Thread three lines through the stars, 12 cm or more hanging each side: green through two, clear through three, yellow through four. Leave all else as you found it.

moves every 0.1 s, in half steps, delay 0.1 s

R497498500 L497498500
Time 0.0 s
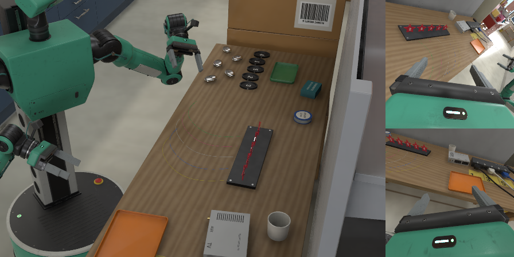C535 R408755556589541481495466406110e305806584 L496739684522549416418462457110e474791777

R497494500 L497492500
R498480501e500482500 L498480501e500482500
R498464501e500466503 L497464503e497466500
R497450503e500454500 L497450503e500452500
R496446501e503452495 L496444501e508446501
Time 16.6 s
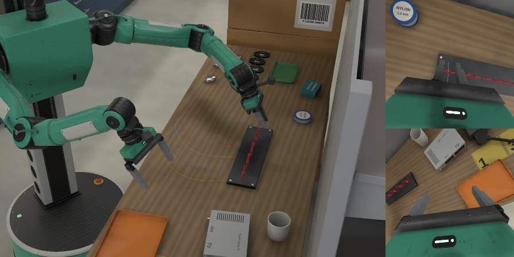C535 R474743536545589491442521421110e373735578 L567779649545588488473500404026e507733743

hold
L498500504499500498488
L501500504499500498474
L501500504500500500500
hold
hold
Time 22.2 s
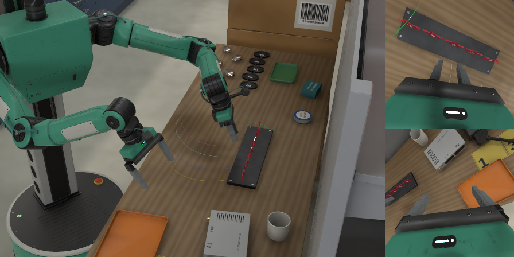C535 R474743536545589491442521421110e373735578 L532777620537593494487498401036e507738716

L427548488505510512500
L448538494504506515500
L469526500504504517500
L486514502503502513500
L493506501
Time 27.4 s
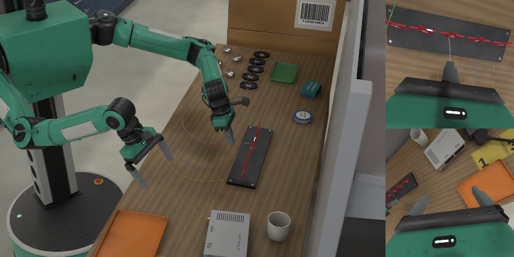C535 R474743536545589491442521421110e373735578 L534781622529595490468500405000e507739720

L502498490
L502498493
hold
L497496500
L497496500
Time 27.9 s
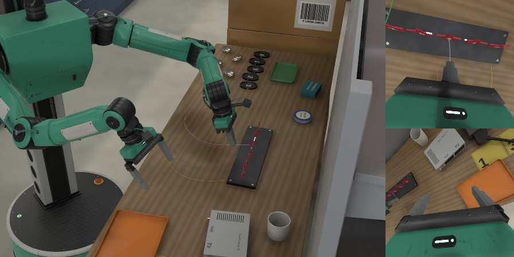C535 R474743536545589491442521421110e373735578 L535782620529595490468500405000e507739718

hold
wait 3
L500498500
hold
L502496499
L504496499
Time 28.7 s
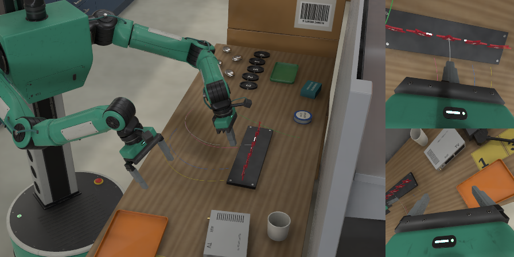C535 R474743536545589491442521421110e373735578 L535782620529595490467500405000e507739718

L506496498
L512496498
L517494499
L527492498
L533490499
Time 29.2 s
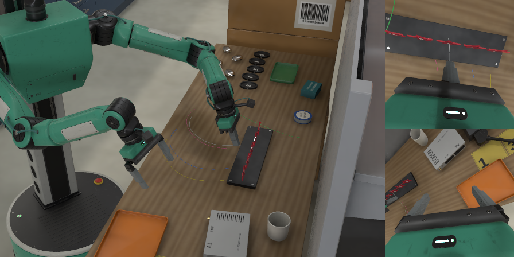C535 R474743536545589491442521421110e373735578 L539781619529595490468500405000e507738716

L530488498
L524490498
L514494498
hold
hold
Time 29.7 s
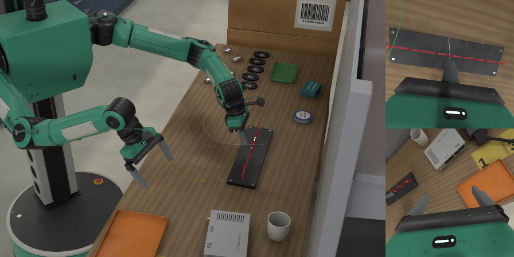C535 R474743536545589491442521421110e373735578 L546780618529595490467500405000e507737714

hold
hold
L497496500500500500524
hold
hold
hold
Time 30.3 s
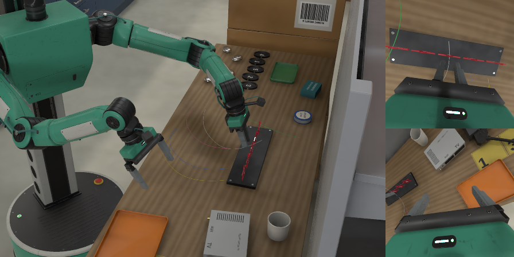C535 R474743536545589491442521421110e373735578 L546779618529595490467500405024e507737714

L501496502499500498508
L507492502498498494500
L518488500497496490500
L530488496496496485500
L533492493496494483494
